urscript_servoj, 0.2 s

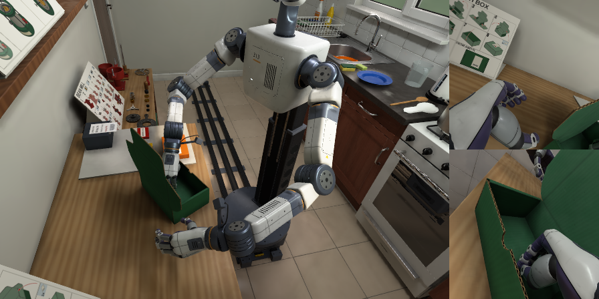R joints 43 28 -65 92 41 -48 12, 554 -14 865, 7 7 -99, 69 72 10, 0, tips 11 44 119, 19 45 123, 4 48 124, -12 51 122, -28 53 109. L joints 39 31 -25 58 100 -53 -2, 688 208 970, -3 -87 -49, -100 5 -3, 64, tips 15 -7 124, 21 -86 125, 4 -86 125, -12 -87 122, -27 -90 109. Torso joints 781. Base. Camera 886 635 1654, -52 -57 -64, -77 64 5
servoj([0.7466, 0.4854, -1.1372, 1.6137, 0.7200, -0.8384, 0.2090]) # right
rq_move(255) # right
set_thumb([0.011, 0.044, 0.119]) # right
set_index([0.019, 0.045, 0.123]) # right
set_middle([0.004, 0.048, 0.124]) # right
set_ring([-0.012, 0.051, 0.122]) # right
set_little([-0.028, 0.053, 0.109]) # right
servoj([0.6869, 0.5330, -0.4297, 1.0189, 1.7525, -0.9243, -0.0401]) # left
rq_move(84) # left
set_thumb([0.015, -0.007, 0.124]) # left
set_index([0.021, -0.086, 0.125]) # left
set_middle([0.004, -0.086, 0.125]) # left
set_ring([-0.012, -0.087, 0.122]) # left
set_little([-0.027, -0.090, 0.109]) # left
set_torso([0.781])
set_base([0.000, 0.000, 0.0000])

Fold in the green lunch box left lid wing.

servoj([0.7402, 0.4825, -1.1435, 1.5952, 0.7217, -0.8311, 0.2021]) # right
set_thumb([0.019, 0.066, 0.109]) # right
set_index([0.019, 0.031, 0.116]) # right
set_middle([0.005, 0.041, 0.120]) # right
set_little([-0.027, 0.053, 0.109]) # right
servoj([0.7361, 0.4599, -0.4593, 0.9554, 1.7277, -0.9204, -0.0183]) # left
rq_move(83) # left
set_middle([0.004, -0.087, 0.125]) # left
set_ring([-0.012, -0.088, 0.122]) # left
set_base([0.000, 0.000, -0.0003])
